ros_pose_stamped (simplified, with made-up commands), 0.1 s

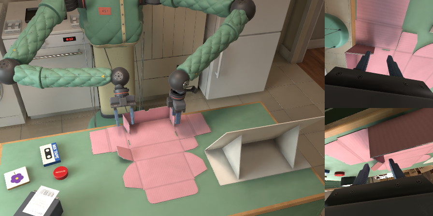R 780 -15 74, 64 1 -77, -2 100 0, 56. L 791 217 82, 0 0 -100, 100 2 0, 48. Base. Camera 1851 -88 1092, -74 17 -66, 20 98 3
right_pose: {position: {x: 0.7799, y: -0.0154, z: 0.0744}, orientation: {x: -0.009, y: 0.941, z: 0.003, w: 0.339}}
right_gripper: {position: 0.0560}
left_pose: {position: {x: 0.7910, y: 0.2170, z: 0.0823}, orientation: {x: 0.701, y: 0.714, z: -0.001, w: 0.002}}
left_gripper: {position: 0.0482}
base: {forward: 0.0000, left: 0.0000, turn_left: 0.000}

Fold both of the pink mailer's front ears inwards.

right_pose: {position: {x: 0.8042, y: -0.0170, z: 0.0442}, orientation: {x: -0.010, y: 0.940, z: 0.003, w: 0.342}}
right_gripper: {position: 0.0160}
left_pose: {position: {x: 0.7908, y: 0.2169, z: 0.0802}, orientation: {x: 0.701, y: 0.714, z: 0.001, w: 0.002}}
left_gripper: {position: 0.0483}
base: {forward: 0.0000, left: 0.0001, turn_left: 0.000}
